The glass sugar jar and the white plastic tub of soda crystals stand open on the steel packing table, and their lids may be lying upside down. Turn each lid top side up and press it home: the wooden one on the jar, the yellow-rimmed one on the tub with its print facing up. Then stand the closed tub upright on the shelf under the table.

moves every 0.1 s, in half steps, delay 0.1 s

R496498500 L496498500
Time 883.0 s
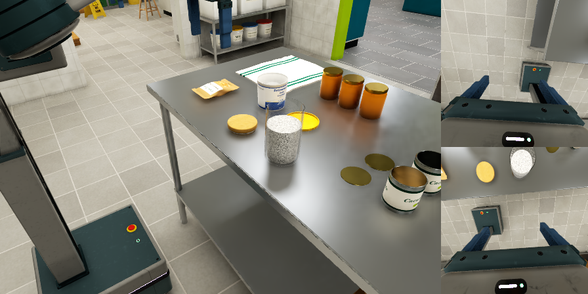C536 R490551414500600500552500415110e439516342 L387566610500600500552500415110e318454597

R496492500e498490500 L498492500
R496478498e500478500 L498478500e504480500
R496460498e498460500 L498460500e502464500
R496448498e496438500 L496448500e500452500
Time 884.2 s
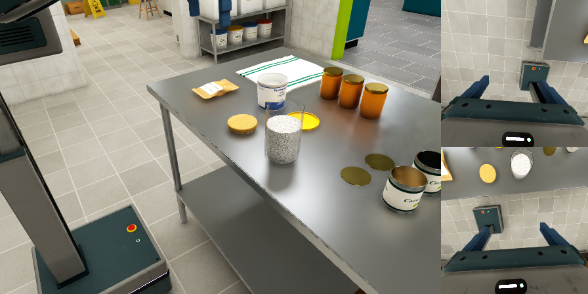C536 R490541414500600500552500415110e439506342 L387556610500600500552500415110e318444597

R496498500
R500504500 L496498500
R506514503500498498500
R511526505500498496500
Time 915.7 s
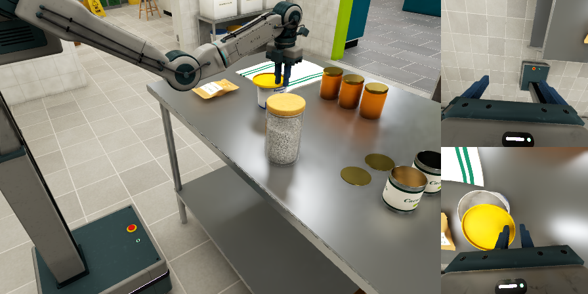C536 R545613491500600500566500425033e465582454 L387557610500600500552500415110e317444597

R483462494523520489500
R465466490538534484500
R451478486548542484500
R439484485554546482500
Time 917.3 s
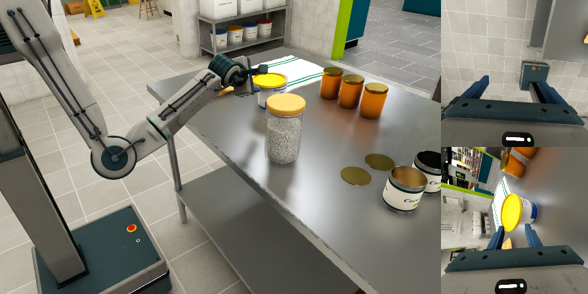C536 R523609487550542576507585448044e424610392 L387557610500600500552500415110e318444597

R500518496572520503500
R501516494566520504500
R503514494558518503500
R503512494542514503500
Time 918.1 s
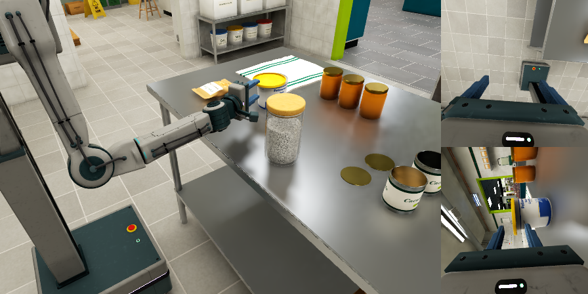C536 R524613486562500578500600500044e413615395 L387557610500600500552500415110e318444597

hold
R511496513
R525496531
R537494545
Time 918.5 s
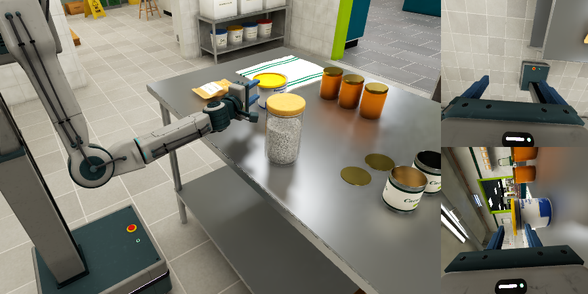C536 R525613488562500578500600501044e414616398 L387556610500600500552500415110e318444597

R539494549
R526494533
R512496518
hold
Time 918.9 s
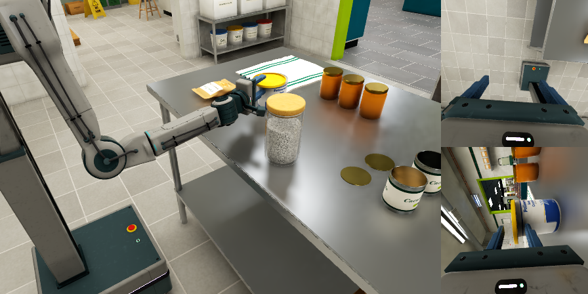C536 R531613495562500578500600501044e418617406 L387557610500600500552500415110e318444597

R498496498500500500460
R498496498500500500460
R500498498500500500460
hold
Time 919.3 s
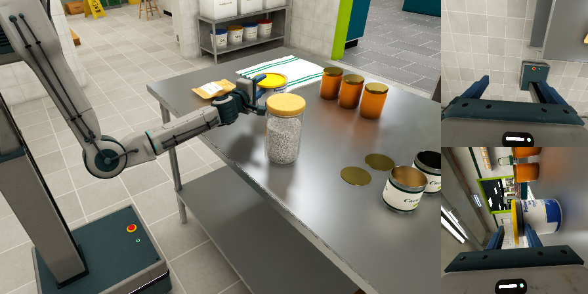C536 R530613494562500578500600500044e418617406 L387556610500600500552500415110e317444597

R500498500
R498498500500500500477
hold
hold
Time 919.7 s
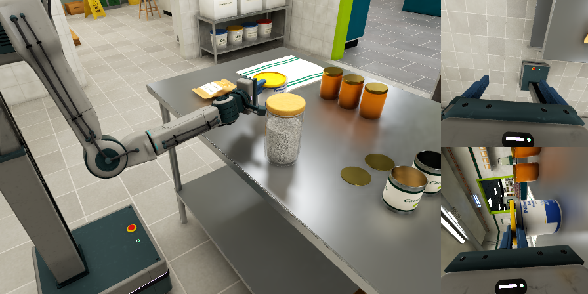C536 R531613495562500578500600500008e418617406 L387557610500600500552500415110e318444597

R498496498
hold
hold
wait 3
R498462498498500502500
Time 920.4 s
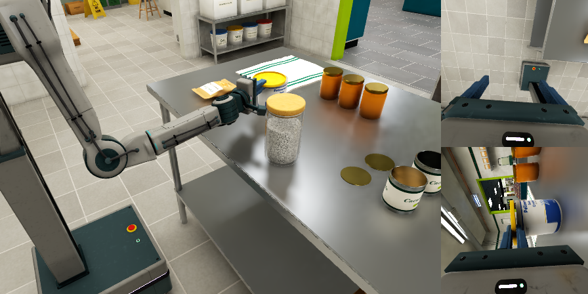C536 R531613495562500578500600500008e418617406 L387557610500600500552500415110e318444597

R498428498496500504500
R498398498494500503500
R498396498488500499500
R498422500467498470500
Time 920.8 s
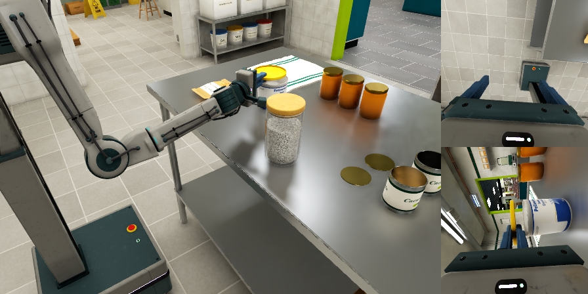C536 R531602495562503578498600498008e422615403 L387557610500600500552500415110e318444597

R498456500445496435500
R498484500426494409500
R498492498418494396500
R498496498416494393500
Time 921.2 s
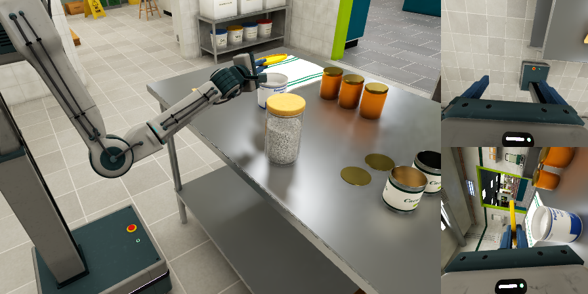C536 R531595495562505578532589469008e423614402 L387557610500600500552500415110e318444597

R498496498414494393500
R498498498414492393500
R498498498414492391500
R498498498414492391500
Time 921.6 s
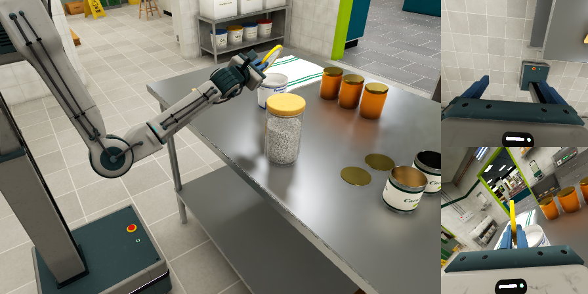C536 R530595495562505578573532440008e424614402 L387557610500600500552500415110e318444597

R498498498414494391500
R498498500414494391500
R498496500412494391500
R498496500412494391500
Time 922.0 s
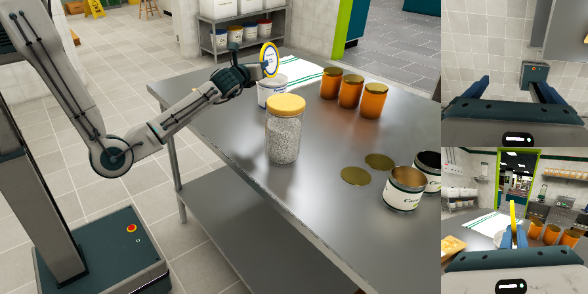C536 R531595495562505578572456446008e423614402 L387557610500600500552500415110e318444597

R498496498414494391500
R498498498414492391500
R498504498417492398500
R498530498440494426500
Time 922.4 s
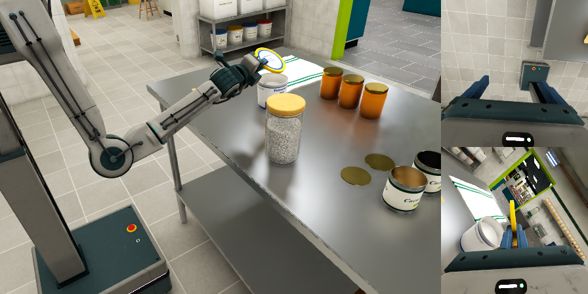C536 R530595495562505578528406484008e423614402 L387557610500600500552500415110e318444597

R498560498467498458500
R498578500
R498578500
R498562498
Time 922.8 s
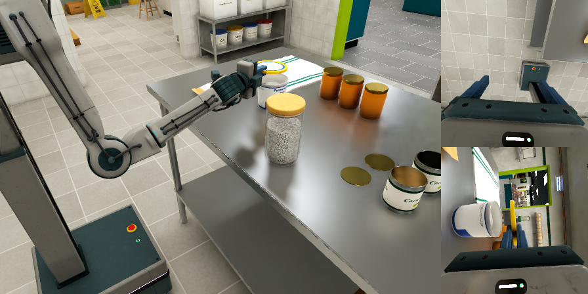C536 R531604495562505578504400504008e420616404 L387557610500600500552500415110e318444597

R498546498500500500536
R498526498
hold
hold
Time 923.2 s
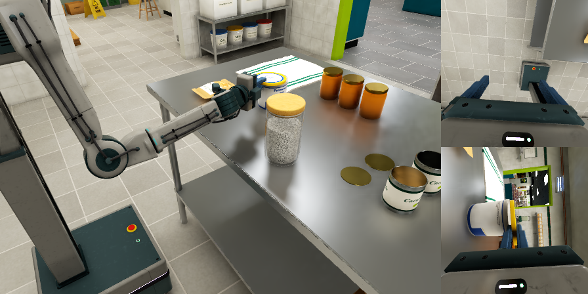C536 R530612495562505578503400504019e419616405 L387557610500600500552500415110e318444597

hold
hold
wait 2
R496498496
R488496484
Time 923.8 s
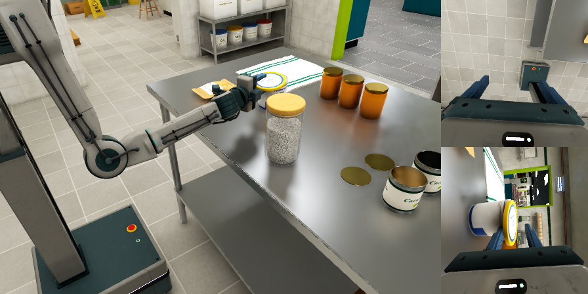C536 R530612495562505578503400504044e419616405 L387557610500600500552500415110e318444597

R477496473
R468494462
R465494460
R474494469
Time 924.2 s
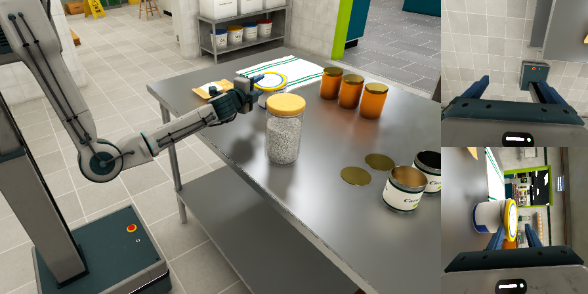C536 R526612490562505578503400504044e416615398 L387557610500600500552500415110e317444597

R486498482502500500460
R493512493513500508460
R496524496523500513460
R496524498523500513500
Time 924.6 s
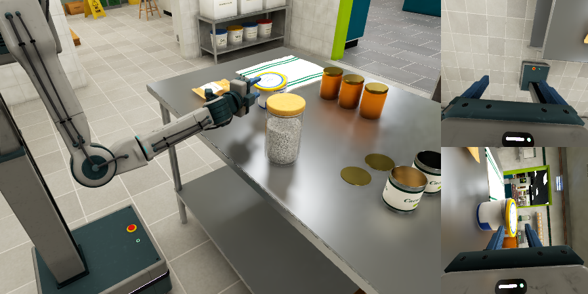C536 R525613487562503578507400498025e414615396 L387557610500600500552500415110e318444597

R500512498515500508475
R507502511
R518498522502500500500
R523496529
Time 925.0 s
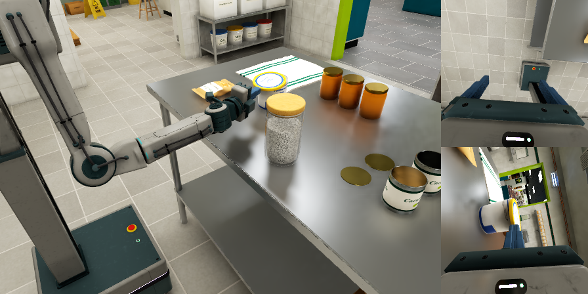C536 R526615489562500578510401492000e414616399 L387556610500600500552500415110e318444597

R523494529
R521492527
R517492524
R516492520
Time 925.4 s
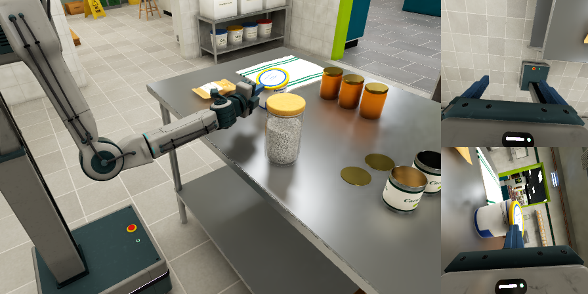C536 R530615494562500578510401492000e417617405 L387557610500600500552500415110e318444597

R512494516
hold
R504496504
hold
